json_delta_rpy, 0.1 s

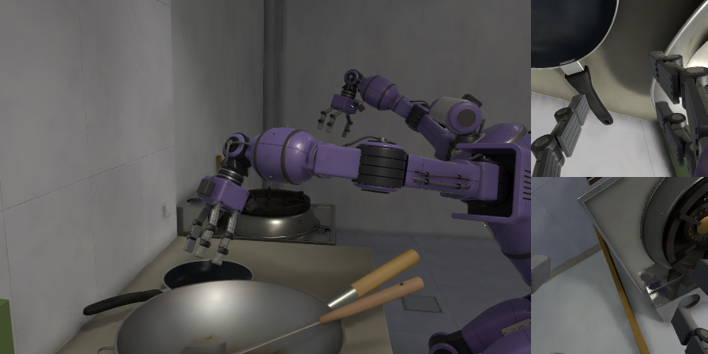R 594 -619 317, 30 12 -95, 53 81 27, 128. L 750 462 160, 26 43 -86, -83 56 4, 70. Camera 336 1398 532, 26 -94 -20, -96 -27 1

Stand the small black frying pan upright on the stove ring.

{"left": {"position": {"x": 22.5, "y": 2.0, "z": -6.6}, "rotation": {"roll": 1.6, "pitch": -1.1, "yaw": 0.5}}}
